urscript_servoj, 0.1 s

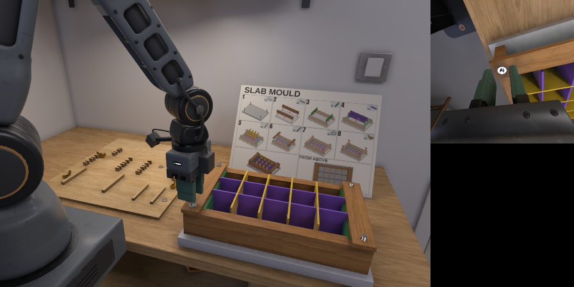R joints 42 10 138 0 32 -126, 285 -199 131, 0 0 -100, 99 -10 0, 25. Torso joints 578. Base. Camera -201 -400 463, 88 27 -39, 30 -96 1
servoj([0.7258, 0.1738, 2.4032, -0.0004, 0.5630, -2.1939])
rq_move(188)
set_torso([0.578])
set_base([0.000, 0.000, 0.0000])

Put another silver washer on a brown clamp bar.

servoj([0.6976, 0.1528, 2.3994, -0.0007, 0.5874, -2.0172])
set_base([0.000, 0.000, 0.0001])
